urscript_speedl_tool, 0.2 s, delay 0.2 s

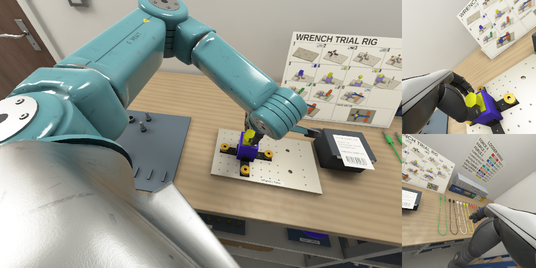R 549 174 21, 0 100 1, 76 -1 64, 96, tips 15 -12 123, 21 106 124, 4 106 125. L 147 404 341, 0 100 5, 0 5 -100, 33, tips 15 -23 124, 24 -71 126, 7 -71 125. Base. Head 50 50. Camera 519, 0 76 65, 100 0 0

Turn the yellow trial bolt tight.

speedl(in_tool([0.000, 0.000, 0.000, 0.00, 0.00, 0.00]), a=5) # right
rq_move(0) # right
set_thumb([0.000, 0.000, 0.000]) # right
set_index([0.000, 0.000, 0.000]) # right
set_middle([0.000, 0.000, 0.000]) # right
speedl(in_tool([0.001, 0.000, 0.002, 0.01, 0.05, 1.15]), a=5) # left
rq_move(216) # left
set_thumb([0.008, -0.073, -0.022]) # left
set_index([-0.006, 0.030, -0.011]) # left
set_middle([-0.002, 0.043, -0.011]) # left
set_base([0.000, 0.000, 0.00])
set_head([0.00, 0.00])
